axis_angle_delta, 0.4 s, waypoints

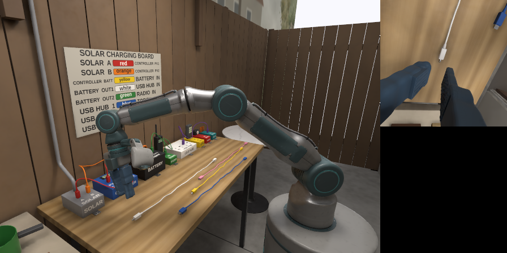R 478 473 100, -25 -2 -97, -96 -15 25, 21. Base. Camera -103 811 513, 65 -71 -27, -74 -67 0

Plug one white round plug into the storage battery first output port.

position: -2.0 -2.6 -6.9; rotation: -0.12 -0.96 -0.26 0.2
base: 0.0 0.1 0.0
